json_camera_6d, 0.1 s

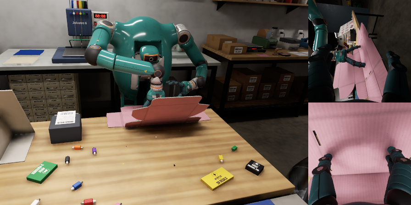R 5 65 1151, -4 91 42, 97 -5 22, 126, tips 0 -77 145, 12 74 146, -12 74 147. L 95 -49 1306, -83 35 -43, 10 86 50, 126, tips 0 75 145, 12 -74 147, -12 -74 147. Base. Camera 564, 5 -90 -43
{"right": {"position": [0.005, 0.065, 1.151], "rotation": [-0.218, -0.418, 0.882, 0.975, -0.054, 0.216], "gripper": 0.126, "thumb": [0.000, -0.077, 0.145], "index": [0.012, 0.074, 0.146], "middle": [-0.012, 0.074, 0.147]}, "left": {"position": [0.095, -0.049, 1.306], "rotation": [-0.545, -0.377, 0.749, 0.096, 0.859, 0.503], "gripper": 0.126, "thumb": [0.000, 0.075, 0.145], "index": [0.012, -0.074, 0.147], "middle": [-0.012, -0.074, 0.147]}, "base": [0.000, 0.000, 0.000]}

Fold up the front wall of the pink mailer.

{"right": {"position": [0.002, 0.076, 1.156], "rotation": [-0.217, -0.422, 0.880, 0.975, -0.047, 0.217], "gripper": 0.126, "thumb": [0.000, -0.074, 0.145], "index": [0.012, 0.073, 0.146], "middle": [-0.012, 0.074, 0.147]}, "left": {"position": [0.089, -0.037, 1.280], "rotation": [-0.663, -0.342, 0.666, 0.090, 0.847, 0.524], "gripper": 0.126, "thumb": [0.000, 0.076, 0.145], "index": [0.012, -0.074, 0.147], "middle": [-0.012, -0.074, 0.147]}, "base": [0.000, 0.000, 0.000]}
